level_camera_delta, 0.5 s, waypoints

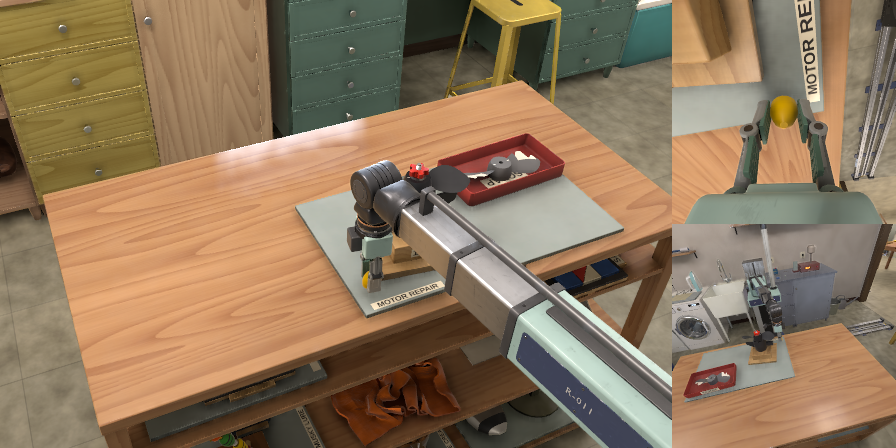R 81 993 998, 0 100 0, 25 0 -97, 30. Base. Camera 1044, 1 65 76, 100 -1 0

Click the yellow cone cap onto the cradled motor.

R522327533500500500470
